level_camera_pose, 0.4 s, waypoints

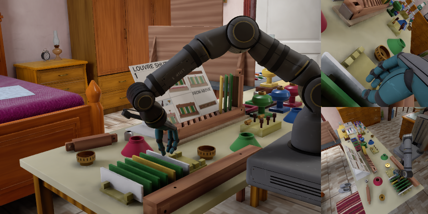R 7 406 1037, 0 100 0, 71 0 71, 12, tips 13 27 104, 20 52 105, 6 52 105. Base. Camera 479, -1 25 97, 100 3 0
R502601509500600500571500571012t500500500i500500500m500500500 B500500500

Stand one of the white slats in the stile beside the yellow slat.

R501607510500600500571500570013t499499500
